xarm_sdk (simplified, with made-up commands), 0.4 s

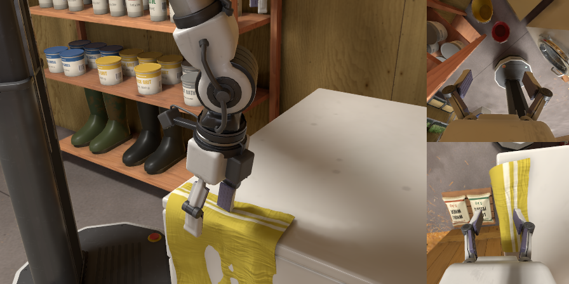R 280 -601 864, -12 16 -98, 75 66 2, 61. L 563 248 986, 0 0 -100, 0 -100 0, 96. Camera 214 -1146 1252, 12 89 -44, 99 -16 -4
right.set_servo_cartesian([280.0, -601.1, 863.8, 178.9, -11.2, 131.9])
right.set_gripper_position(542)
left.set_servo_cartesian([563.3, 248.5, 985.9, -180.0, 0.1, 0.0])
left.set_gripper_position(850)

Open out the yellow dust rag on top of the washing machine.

right.set_servo_cartesian([297.5, -585.8, 859.8, 180.1, -11.3, 131.5])
right.set_gripper_position(529)
left.set_servo_cartesian([563.3, 246.9, 986.3, -179.9, 0.0, 0.0])
